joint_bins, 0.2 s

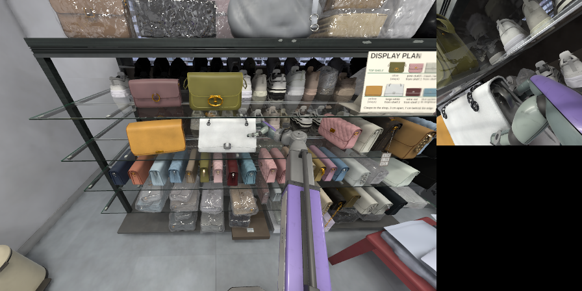R joints 21 106 126 82 -73 0, 715 -11 1002, 6 97 -22, 98 -2 21, 54, tips 16 5 124, 22 74 123, 4 73 124, -12 72 120, -28 70 108. Torso joints 347. Base. Head -2 33. Camera 45 167 1347, 84 -3 -55, -3 -100 0

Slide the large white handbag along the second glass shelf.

121 127 136 128 130 127 107 128 128 128 128 128 128 128 128 128 128 128 128 128 128 128 128 128 128 128 128 128
